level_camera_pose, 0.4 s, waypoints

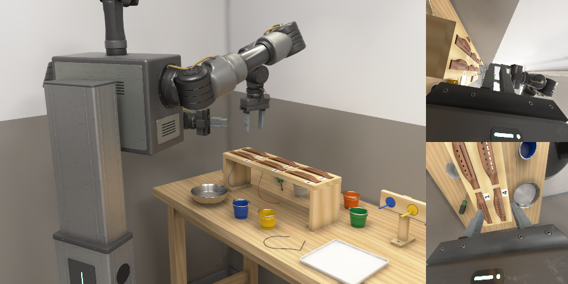R 150 427 1754, -3 100 4, -80 0 -60, 60. L 40 443 1904, 94 0 -35, 0 -100 0, 12. Base. Camera 726, -1 27 96, 100 2 0
R538607689497600504420500440060 L510611726594500465500400500012 B500500500

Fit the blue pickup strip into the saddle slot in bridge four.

done
